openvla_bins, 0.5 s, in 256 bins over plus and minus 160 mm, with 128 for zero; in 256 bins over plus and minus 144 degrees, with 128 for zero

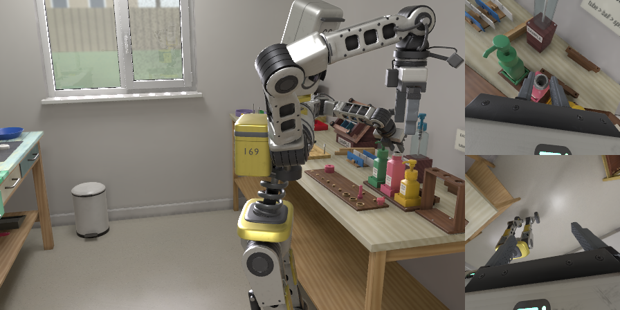R 371 -70 938, 1 96 28, -18 28 -94, 110. L 661 -26 1749, 54 54 65, 67 20 -72, 31. Base. Camera 1534, -1 -96 -28

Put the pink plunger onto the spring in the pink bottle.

128 128 128 128 128 128 255 121 114 122 127 128 129 71 128 128 128
